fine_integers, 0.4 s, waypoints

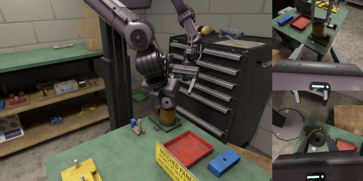R 488 -110 885, -13 49 -86, 93 36 7, 50. L 429 21 875, 35 -76 -55, -91 -42 0, 80. Base. Camera 860 -488 1197, -75 49 -44, 57 82 -4
48807,-10975,88531,-15114,-22426,-4880,5000,42910,2100,87492,20096,-12856,10890,8000,0,0,0

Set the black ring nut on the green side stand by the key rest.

48910,-11491,89640,-15172,-22391,-4806,3998,42904,2093,87494,20099,-12858,10888,8000,-12,-16,1
